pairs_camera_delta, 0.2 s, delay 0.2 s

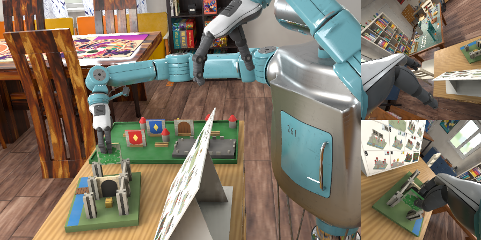R -221 87 1347, 9 93 35, 5 35 -94, 2, tips 15 38 124, 21 55 125, 4 56 125. L 87 -97 861, 8 91 40, 89 -24 38, 96, tips 15 12 123, 21 -106 124, 4 -106 125. Base. Camera 734, -8 -91 -40

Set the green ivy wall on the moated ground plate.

R: position x=+1 y=+13 z=+6 rotation rx=+0.1 ry=+0.2 rz=-0.4 grip=-2 thumb thumb_x=+1 thumb_y=+10 thumb_z=-3 index index_x=+0 index_y=-7 index_z=-2 middle middle_x=+0 middle_y=-3 middle_z=-2 | L: position x=+0 y=+0 z=+0 | base forward=+0 left=+0 turn_left=+0.0
